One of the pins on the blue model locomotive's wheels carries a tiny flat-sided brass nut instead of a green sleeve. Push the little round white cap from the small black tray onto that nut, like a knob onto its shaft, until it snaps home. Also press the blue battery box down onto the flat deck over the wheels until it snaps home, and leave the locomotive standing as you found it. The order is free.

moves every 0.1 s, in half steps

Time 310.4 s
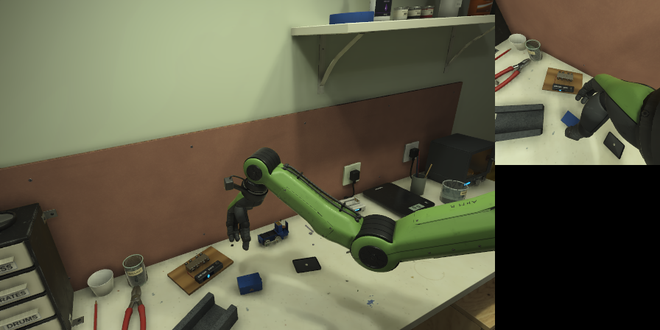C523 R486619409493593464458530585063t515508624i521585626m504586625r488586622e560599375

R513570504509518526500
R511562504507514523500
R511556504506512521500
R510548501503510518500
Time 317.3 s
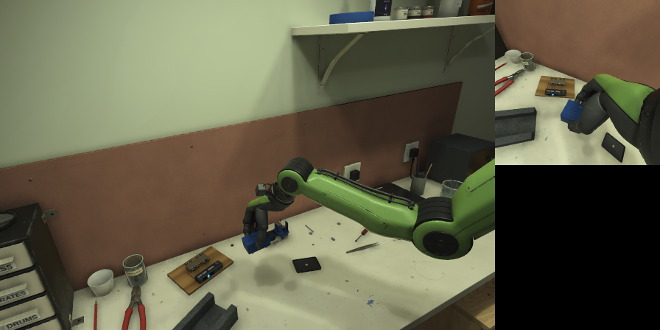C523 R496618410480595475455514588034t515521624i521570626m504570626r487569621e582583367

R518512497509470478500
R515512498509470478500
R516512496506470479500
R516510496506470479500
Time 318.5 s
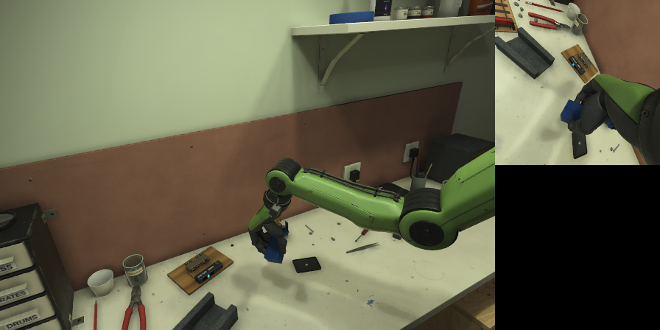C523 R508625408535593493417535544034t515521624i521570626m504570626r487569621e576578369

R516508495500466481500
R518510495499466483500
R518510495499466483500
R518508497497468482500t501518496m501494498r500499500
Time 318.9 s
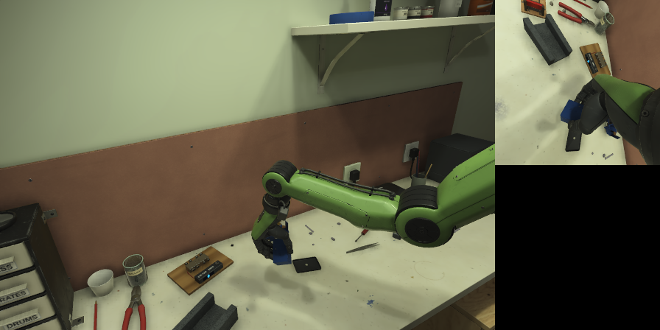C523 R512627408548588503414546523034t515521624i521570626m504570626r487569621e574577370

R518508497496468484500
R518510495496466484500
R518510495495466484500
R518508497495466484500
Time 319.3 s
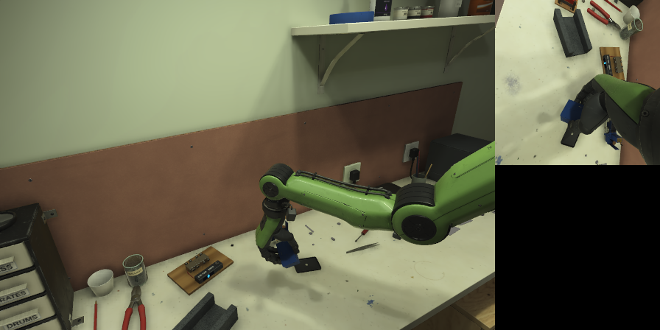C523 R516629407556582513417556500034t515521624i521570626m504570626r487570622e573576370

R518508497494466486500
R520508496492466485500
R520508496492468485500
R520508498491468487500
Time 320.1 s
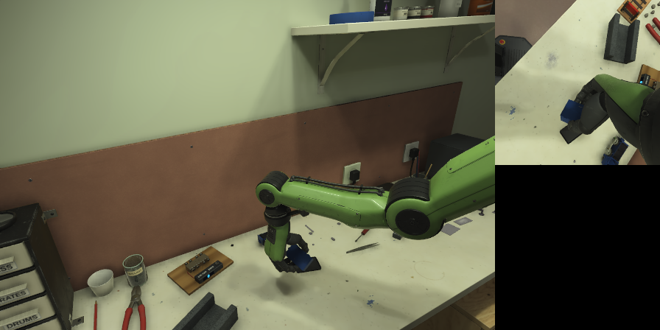C523 R525632407560573533441568456034t515521624i521570626m504570626r487570622e570573371

R521508498487468488500
R521508498487468488500
R521508500486466490500
R520508502485466489500
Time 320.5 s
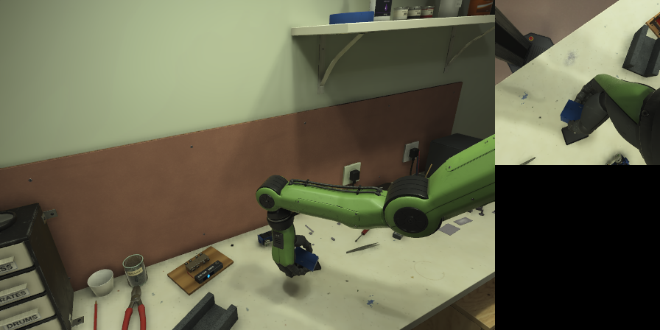C523 R529634407557571540460567438034t515521624i521570626m504570626r487570622e570573371

R521508500485468489500
R521506500484468491500
R523508501484468491500
R522508503482468490500
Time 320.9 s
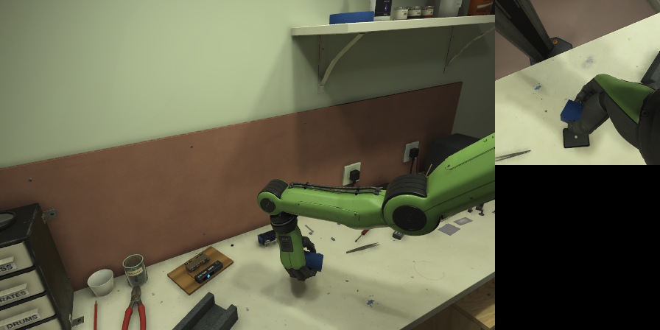C523 R533636408553572545482561423034t515521624i521570626m504570626r487570622e570572372

R522508503482468490500t502518496r500498500
R522508503481468492500
R522510503481470492500
R524510503480470492500
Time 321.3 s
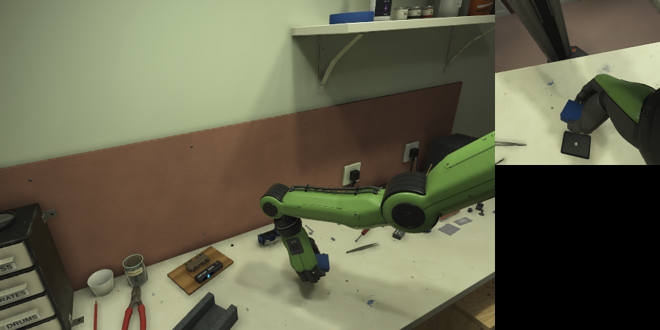C523 R538638408546576546504550414034t515521624i521570626m504570626r487569622e570572373

R524510503479470494500
R526512504479470494500m500494498r500497499
R525512506478470495500
R527512506478470495500
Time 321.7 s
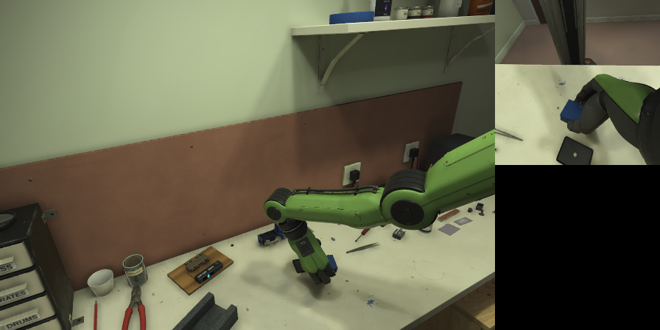C523 R543641409540581543526536410034t516521624i521570626m504570625r487569622e570571375

R527514506478472495500
R528514504480474496500
R524514505482478499500
R524514505486482498500
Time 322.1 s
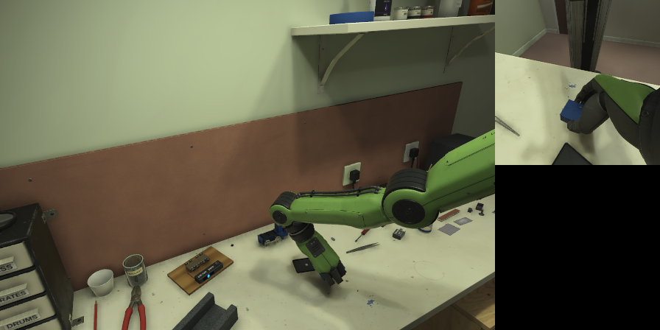C523 R548644410534586538543521412034t516521624i521570626m504570625r487569622e572571376

R522514505488486498500
R522516503490486499500
R516516501493488502500
R513514500496492501500
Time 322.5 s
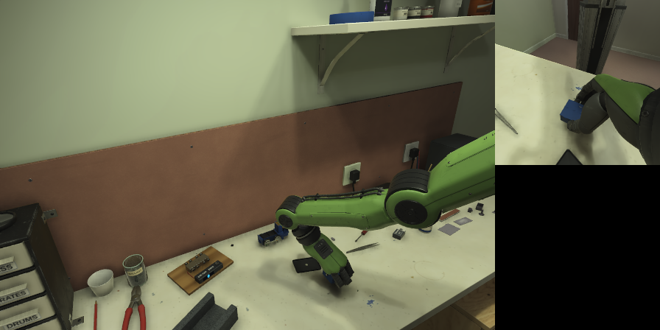C523 R552647411530589534552515416034t516521624i521570626m504570625r487569622e574573377

R507510498
hold
Rt499518496r501498500
hold
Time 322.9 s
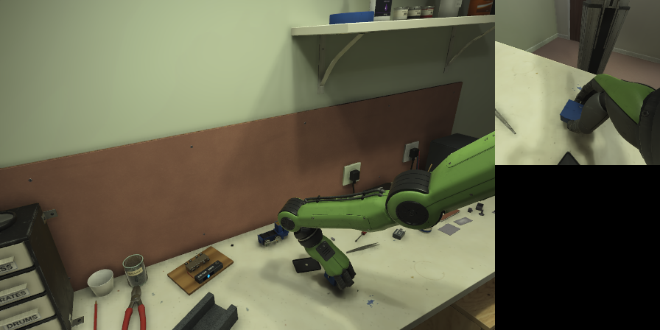C523 R553649411530589534553514416034t516521624i521570626m504570625r487569622e574573377

R500500500
R501508498
R501516496502502501500
R501518496
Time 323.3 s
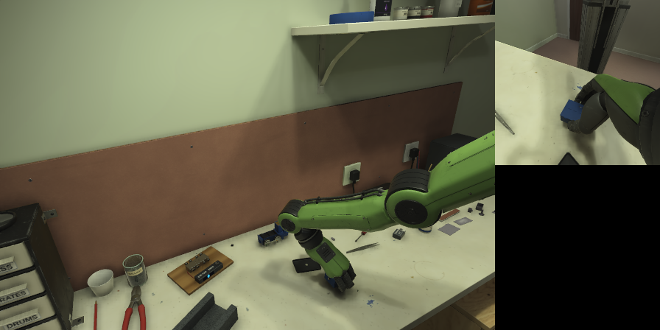C523 R553650411530589534552514416034t515521624i521570626m504570625r488569622e573572377

R501512498
R500506500
hold
hold
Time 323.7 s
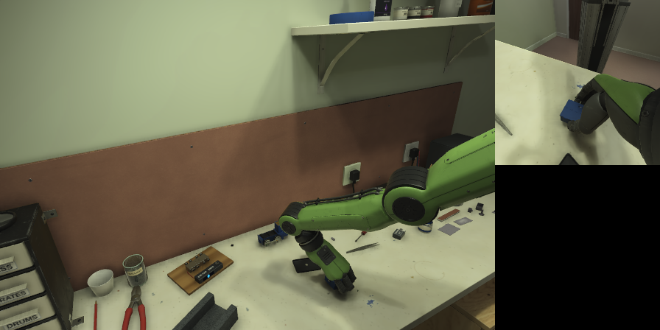C523 R553652410530589534552515416034t515520624i521570625m504570625r488569622e572571378

R500500500500500500500
hold
hold
hold
R500500500
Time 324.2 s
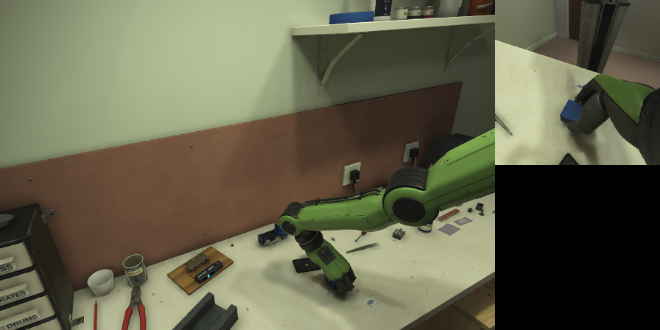C523 R553652410530589534552515416034t515521624i521570625m504570625r488569622e572571377

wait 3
Rt501517496i500491498
Rt500508499i500496499m500497499r500499500
Rt500499500i500501500m500501500r500501500
Rt500498500i500502500m500502500r500502500
Rt500498500i500503500m500503500r500503500
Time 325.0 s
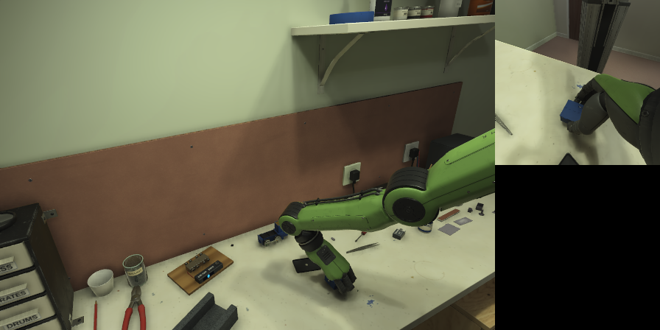C523 R553652410530589534552515416039t515518624i521572626m504571625r488570622e572571377

Rt500497500i500504500m500504500r500504500
Rt500492500i500509500m500509500r500511500
Rt500492500i500509500m500510500r500512500
Rt500495500
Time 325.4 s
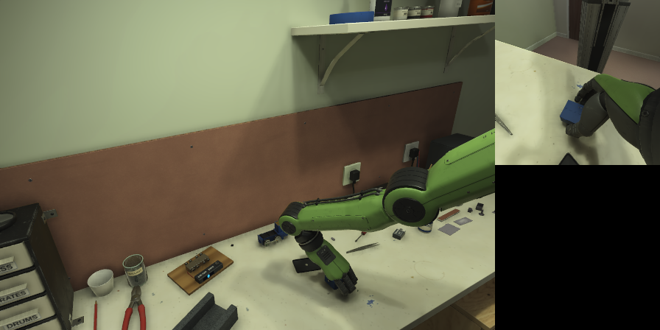C523 R553652410530589534552515416055t515511625i521581626m504581625r488582622e572571377

hold
hold
hold
R500492500
R498482499501500498500r499500499
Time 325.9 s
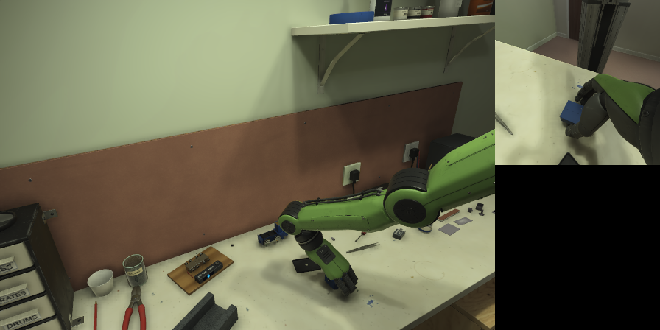C523 R553651411530589534552515416058t515510625i521582626m504583625r488584622e573572377

R501468498503502497500
R501460498505506497500
R499468496510514495500
R495480494515524492500t500498500i500503500m500503500r500502500
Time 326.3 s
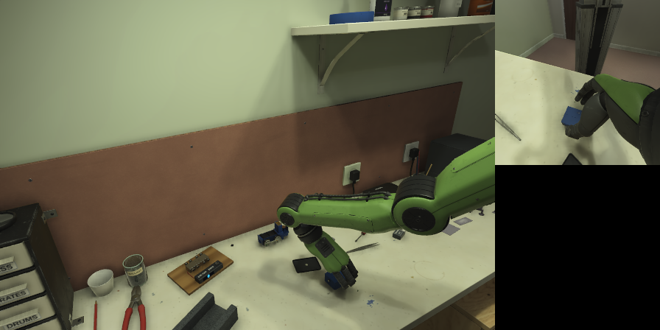C523 R553644410535586537546518413058t515510625i521583626m504583625r487584621e576575376

R491486495521530494500
R488484498524530497500m500502500
R489482503525528499500
R489480509525528501500
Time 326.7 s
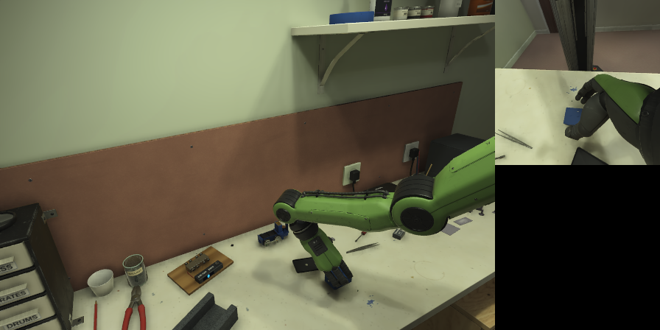C523 R551640410545579542528533410062t515508625i521585626m504586625r487585621e575575375

R488482511524528503500
R491484510524528503500
R497488503524528503500
R500490500524530503500
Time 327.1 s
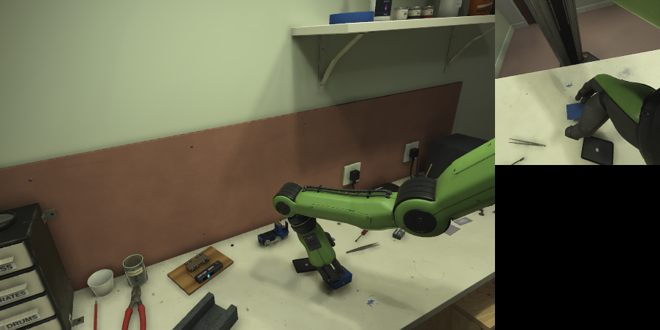C523 R550637412553572546508549413062t515508625i521585626m504586625r487585621e577576375

R501494498524530503500
R501494498522530505500
R501494496522530505500
R503496497522530505500
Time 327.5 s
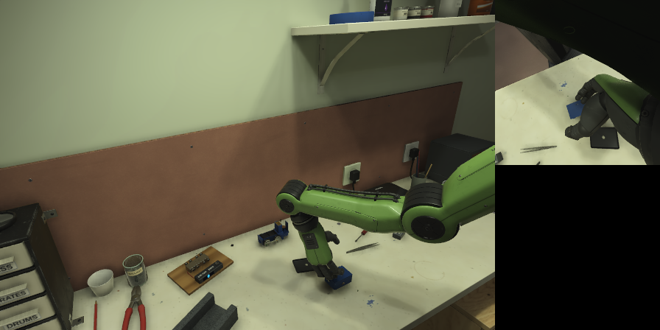C523 R550635411561566544488563423062t515508625i521585626m504586625r487585621e580579374

R503496497523530507500
R503494499522530509500
R501492498520528508500
R501494498520528508500
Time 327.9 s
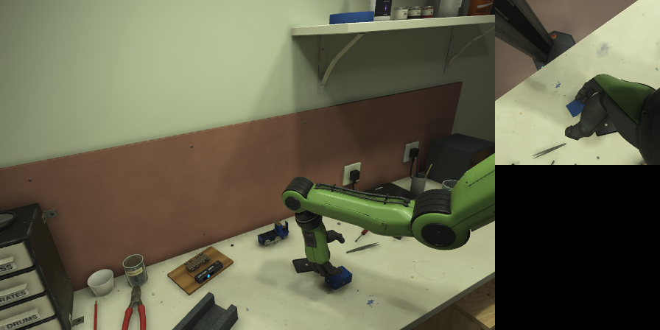C523 R551634411566563541469572438062t515508625i521585626m504586625r487585621e584581372

R500494500520530510500
R500492500520530510500
R500490500519530512500
R500492500519530512500
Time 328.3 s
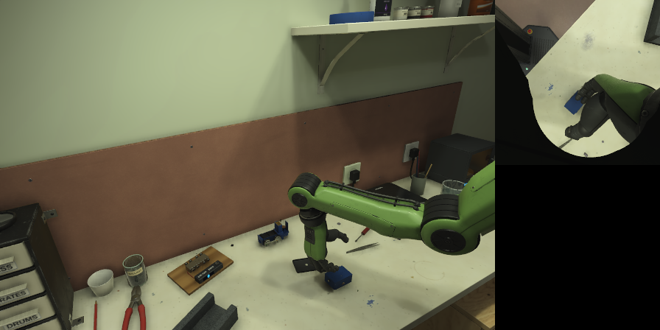C523 R551632410569563535452577458062t515508625i521585626m504586625r487585621e588584371

R499492502519530514500
R499492502519530514500
R500490500517530514500
R500490500516530515500
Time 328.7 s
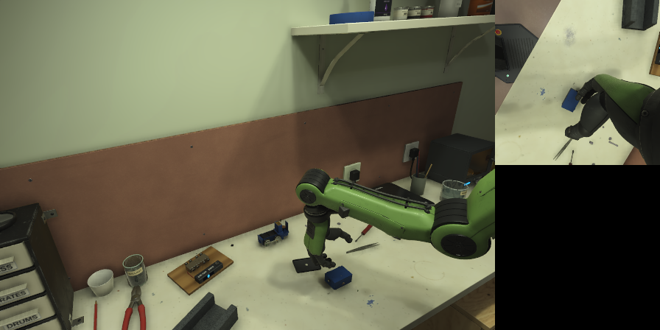C523 R551630410570566528437575481062t515508625i521585626m504586625r487585621e593586370

R499490502516530515500
R499490502516530517500
R499490502516528517500
R501490503514528517500
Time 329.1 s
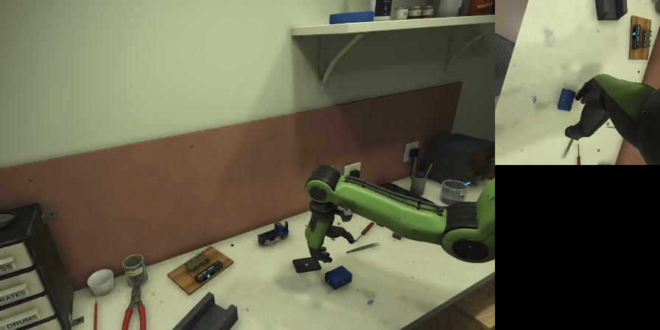C523 R551629411566572521426567504062t515508625i521585626m504586625r487585621e598588370

R502490501513530519500
R499488502513530519500
R502488501513530519500
R501488503512530521500
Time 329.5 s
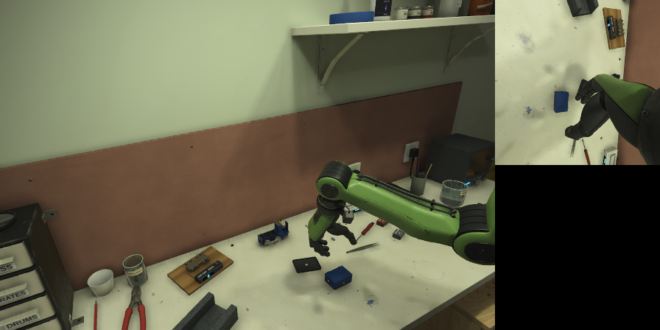C523 R551627411560579514421555526062t515508625i521585626m504586625r487585621e604589369

R502488501511528520500
R502488501510528522500
R502488501510528522500
R502488501508528521500
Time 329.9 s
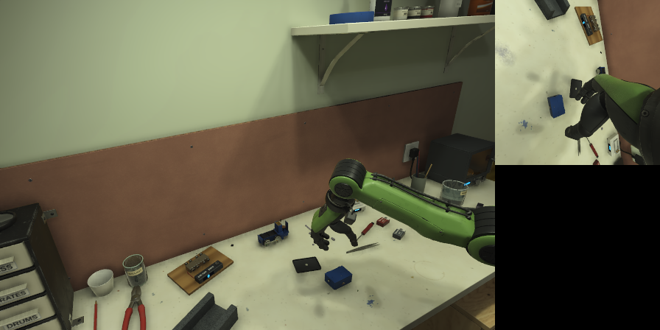C523 R550624411549587509421540546062t515508625i521585626m504586625r487585621e610590369

R502486501507528523500
R504486501507528523500
R504486501507528525500
R504486499505528525500
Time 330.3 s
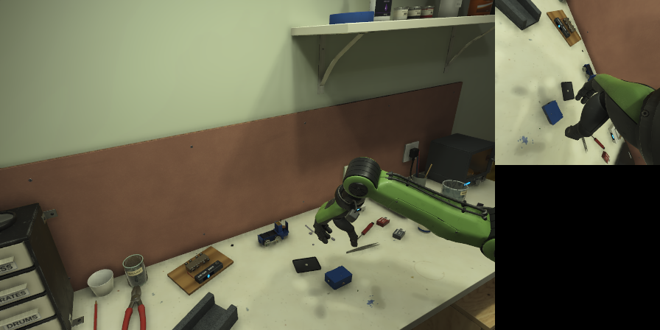C523 R550622411534594505427523564062t515508625i521585626m504586625r487585621e617591369

R504486499502528526500
R502486501502526526500
R504486499503524524500
R504486499501522523500
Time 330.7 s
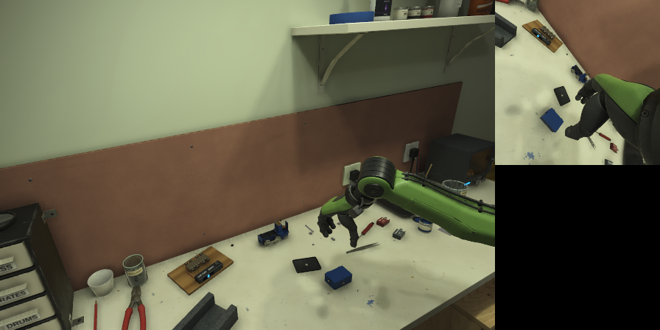C523 R551619410517599502437509577062t515508625i521585626m504586625r487585621e624591369

R504488501502520521500
R502490501500516519500
R500490500500512515500
R503490499500510513500
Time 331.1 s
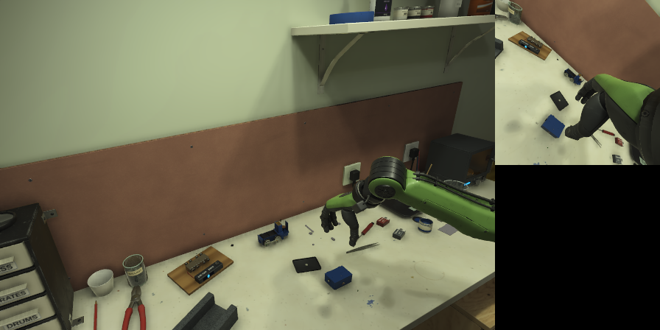C523 R550617411504600501445502584062t515508625i521585626m504586625r487585621e630590370

R502490501501508511500
R500492500500506506500
hold
hold
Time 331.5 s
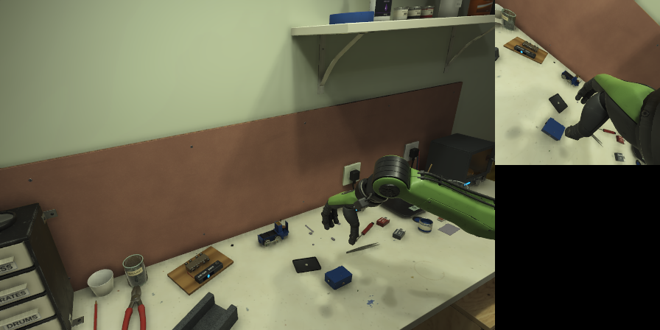C523 R550615411500600501448499586062t515508625i521585626m504586625r487585621e632589370

R500500500500500500500
hold
hold
R500508500e503508499
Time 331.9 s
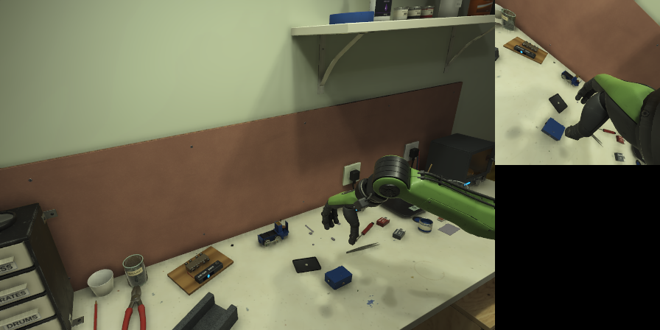C523 R551615411500600501448499586062t515508625i521585626m504586625r487585621e632589370

R500522500e503522499
R501538498e503536499
R500550500e503544497
R498554499e503546497
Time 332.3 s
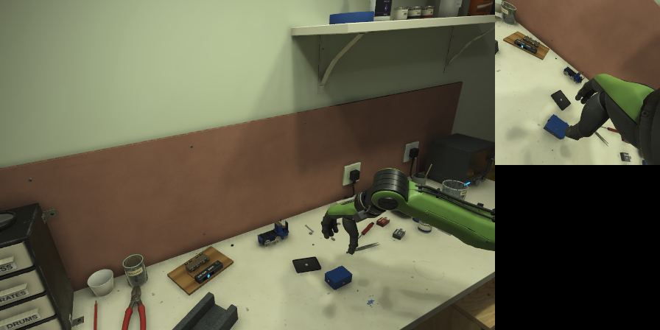C523 R551624411500600501448499586062t515508625i521585626m504586625r487585621e632596370

R498550499e501546498
R499546497e503544499
R501542498e502544501
R500542500e502544501
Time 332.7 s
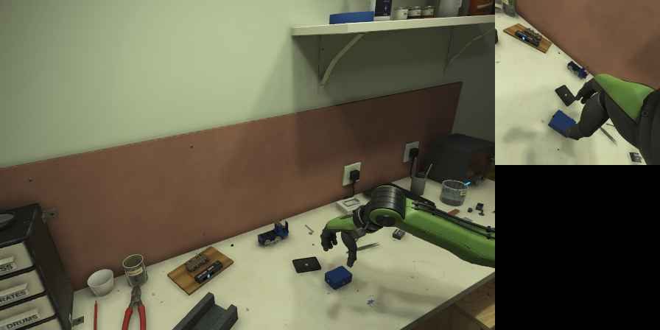C523 R551634411500600501448499585062t515508625i521585626m504586625r487585621e632605370

R500542500e500544500
R498542499e500544500
R498536499e499544502
R498524499e497534503
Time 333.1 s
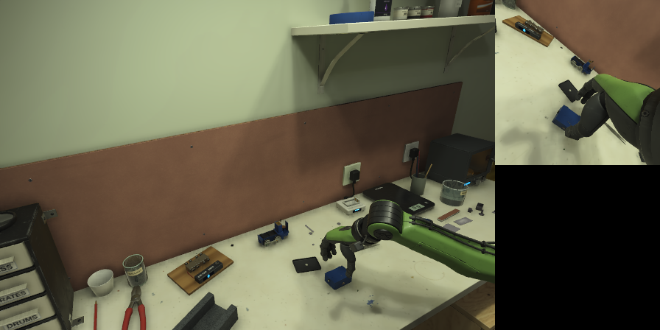C523 R551642411500600501448499586062t515508625i521585626m504586625r487585621e632615370

hold
hold
hold
hold
hold
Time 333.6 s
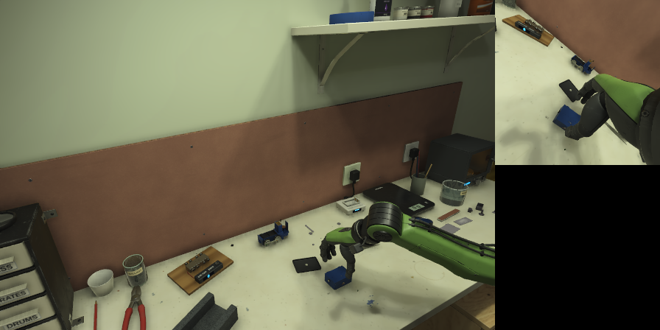C523 R550643411500600501448499586062t515508625i521585626m504586625r487585621e632617370

R500512500
R500522500
R500532500497498501500
R500534500
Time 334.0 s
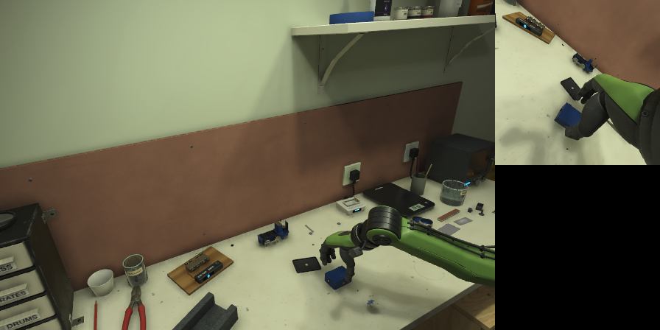C523 R550647411500600500448500585062t515508625i521585626m504586625r487585621e633617369

R500532500
R500526500
R500520500499500502500
R500514500
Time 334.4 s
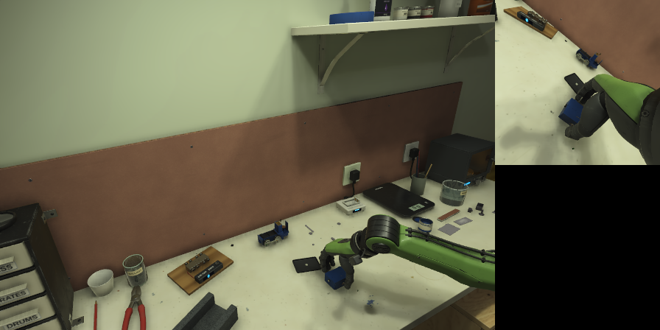C523 R550652411499600499447500585062t515508625i521585626m504586625r487585621e634617367

R500506500500500500500
R500502500
hold
hold
Rt500504500i500496500m500496500r500495500
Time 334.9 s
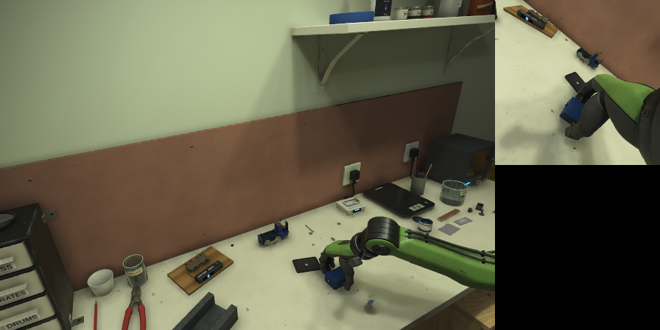C523 R551653411499600499447501585062t515508625i521585626m504585625r487585621e634617367

Rt500512500i500488500m500488500r500488500
Rm500488500r500488500
Rt500511500i500488500m500488500r500488500
Rt500510500i500489500m500489500r500490500
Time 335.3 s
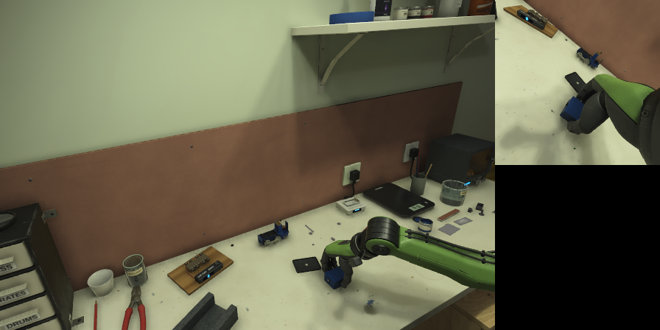C523 R550653411499600499447501585037t515520625i521572626m504572626r487571621e634617367

Rt500506500i500497500m500495500r500496500
Rt501506499i499495499m500498499r500496500
Rt502524493i499488496m500495497
Rt504538486i499479493m500490496r501496499
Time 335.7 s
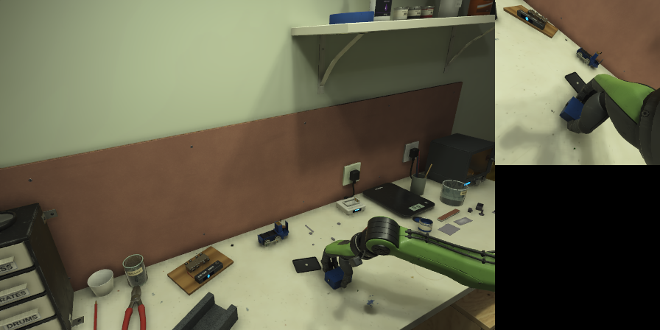C523 R550653411499600499447501585034t516521625i521571626m504570625r487568622e634617367

Rt504542483i499476492m500489496r501495499
Rt503542482i499473491m501486495r501494498
Rt503541483
hold
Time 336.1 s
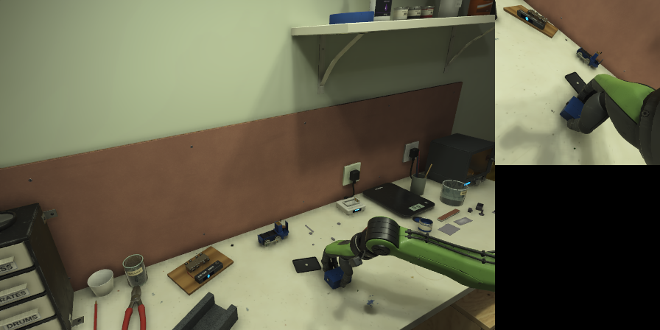C523 R551653411499600499447501585033t517522625i519571625m504569625r487567621e634617367

Rt502541483
hold
R500498500
R500490500e500490500
R500474500e500476500
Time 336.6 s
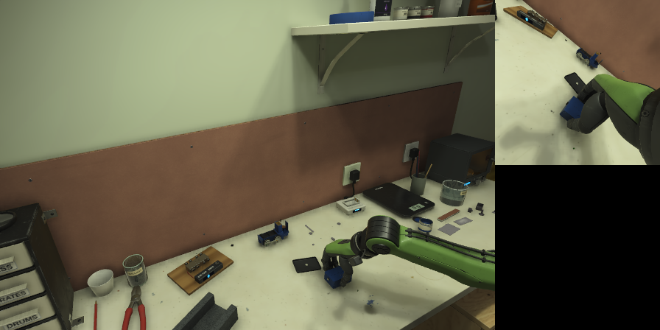C523 R551652411499600499447501585033t517522625i519571625m504569625r487567621e634617367

R500462500e500464500
R500464500e500464500
R500478500t500541483i501473491r500495499e500476500
hold
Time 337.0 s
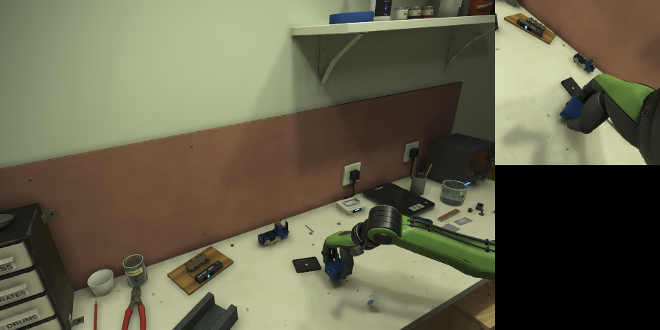C523 R551646411499600499447500585033t516522625i521571626m504569625r487567621e634610367

hold
hold
Rt502541483i499475492m500487496
hold
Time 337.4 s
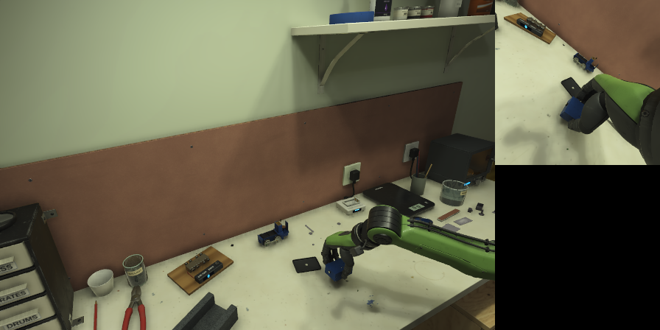C523 R551646411499600499447501585033t515522625i522570626m505569625r487568622e634610367

R495492503t502540484i498476492
R488480511502500501500t502539485m500488496
R473474525504500499500t502538485i498477493
R458474541504500499500t502537486
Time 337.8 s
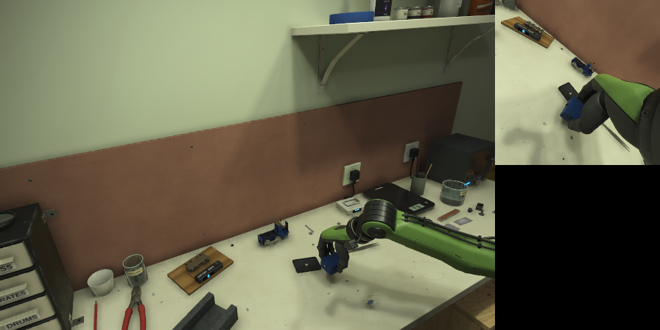C523 R547642414499600501447499585033t515522625i521570626m504569626r487568622e631610369

R443476556503500497500
R436480564503500497500i499478493
R431484569501500496500
R430486571499500496500t501536487m500489496
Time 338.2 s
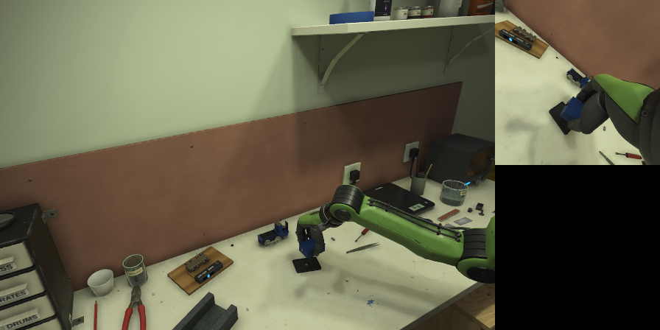C523 R533639428502600502447500585033t515522625i521570626m504569626r487568622e614608376

R430484571499500496500
R432484571499500496500
R433484569499498497500
R433482569
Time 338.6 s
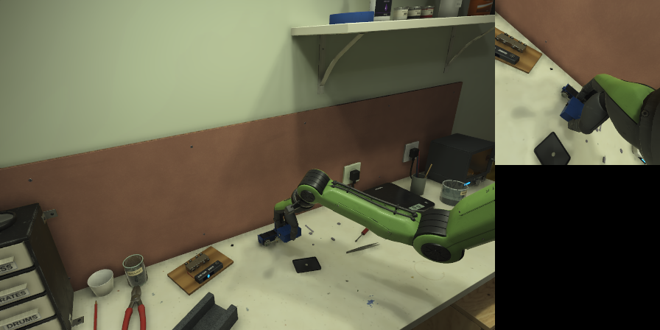C523 R518636442505600500447502585033t515522625i521570626m504569626r487568622e594600383

R438484565500498500500
R447488557501496503500
R456492547
R467496538501498504500
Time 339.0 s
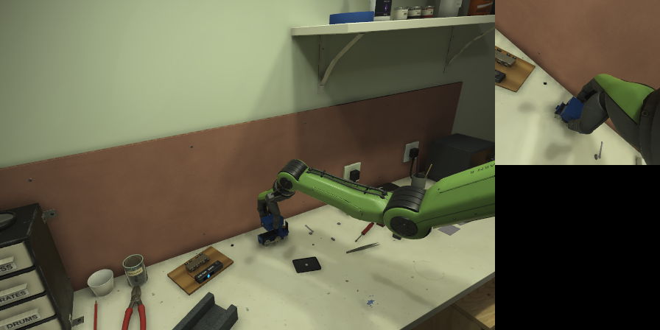C523 R507633454504600500445502583033t515522625i521570626m504569626r487568622e580588389

R474500530
R481508521501498504500
R488512513
R496516505
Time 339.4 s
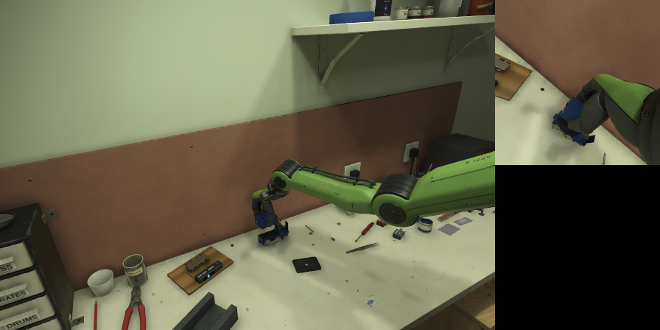C523 R504636458502600500444501583033t515522625i521570626m504569626r487568622e574582391

R499510502
hold
R500500500
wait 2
R504492501497506501500
